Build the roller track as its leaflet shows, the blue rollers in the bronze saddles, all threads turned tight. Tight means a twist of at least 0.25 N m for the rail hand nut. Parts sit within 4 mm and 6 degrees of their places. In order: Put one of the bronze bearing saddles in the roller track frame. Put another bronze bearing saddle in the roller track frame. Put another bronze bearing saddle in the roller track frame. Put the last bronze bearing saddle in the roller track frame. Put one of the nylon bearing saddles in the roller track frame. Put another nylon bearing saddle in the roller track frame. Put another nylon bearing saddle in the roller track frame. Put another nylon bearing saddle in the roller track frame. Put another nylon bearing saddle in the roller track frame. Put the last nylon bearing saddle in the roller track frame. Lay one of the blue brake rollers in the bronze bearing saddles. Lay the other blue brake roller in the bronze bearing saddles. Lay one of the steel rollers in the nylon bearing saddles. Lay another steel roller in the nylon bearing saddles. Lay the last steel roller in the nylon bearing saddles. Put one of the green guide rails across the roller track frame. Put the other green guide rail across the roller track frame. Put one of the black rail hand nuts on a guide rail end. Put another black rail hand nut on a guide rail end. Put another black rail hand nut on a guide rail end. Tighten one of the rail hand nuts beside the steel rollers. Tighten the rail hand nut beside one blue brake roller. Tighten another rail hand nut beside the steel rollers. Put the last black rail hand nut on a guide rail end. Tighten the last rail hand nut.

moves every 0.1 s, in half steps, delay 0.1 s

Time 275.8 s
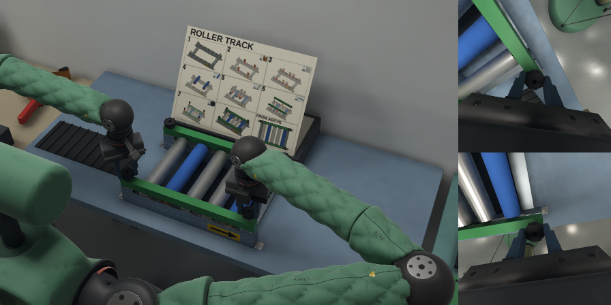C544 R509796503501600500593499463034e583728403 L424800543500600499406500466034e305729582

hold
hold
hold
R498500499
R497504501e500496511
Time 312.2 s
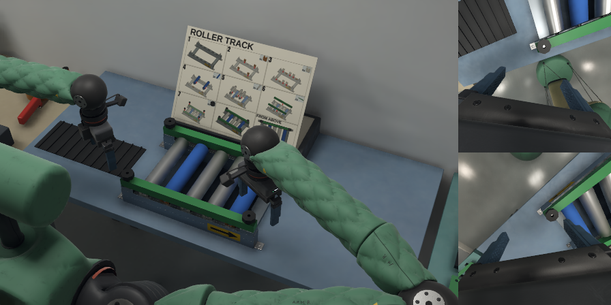C544 R515776491501600501439499579110e582724385 L410776539501600500553500415110e292730578

hold
L496498499
R496498499498500499500
hold
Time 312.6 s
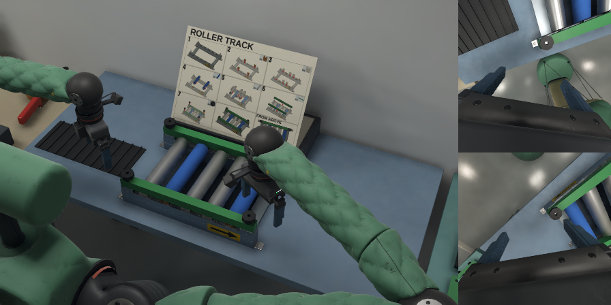C544 R516775489500600501439500579110e581726381 L409775539500600500553500415110e289730577

hold
hold
R497498497
hold
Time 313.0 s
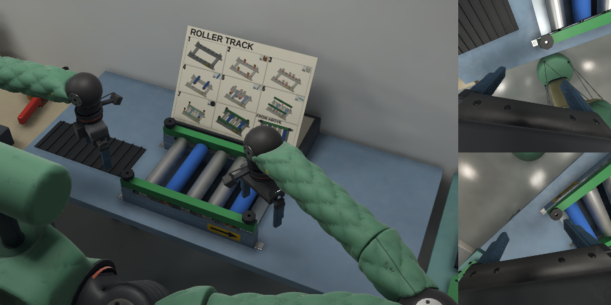C544 R516775489501600500439500579110e581726382 L408775539500600500553500415110e289730577

hold
hold
hold
hold
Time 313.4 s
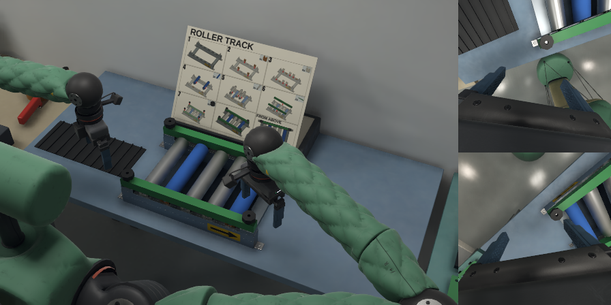C544 R516775489501600500439500579110e581726381 L408775539500600500553500415110e289730577

hold
hold
hold
hold
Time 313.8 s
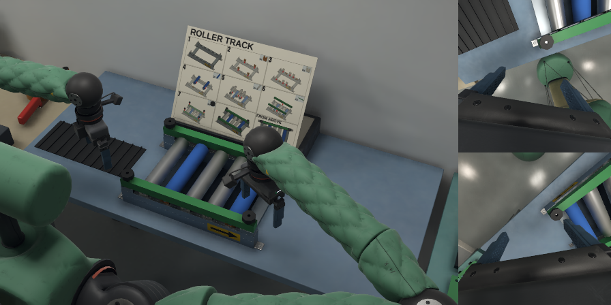C544 R516775489501600500439500579110e581726381 L408775539500600500553500415110e289730577

done
